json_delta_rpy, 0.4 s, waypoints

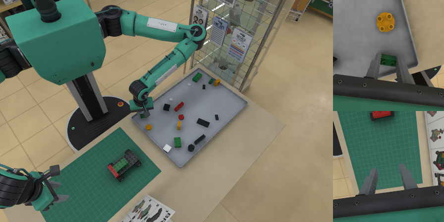R 645 -262 213, -4 26 -96, 99 16 1, 46. L 428 176 26, 0 0 -100, -39 -92 0, 31. Base. Camera 977 -63 963, -45 32 -84, 56 83 1

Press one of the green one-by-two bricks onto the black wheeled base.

{"right": {"position": {"x": 0.2, "y": -0.1, "z": -0.2}}, "left": {"position": {"x": 1.7, "y": -2.1, "z": 16.3}, "rotation": {"roll": -0.4, "pitch": -0.2, "yaw": 0.6}, "grip": 0.00}}
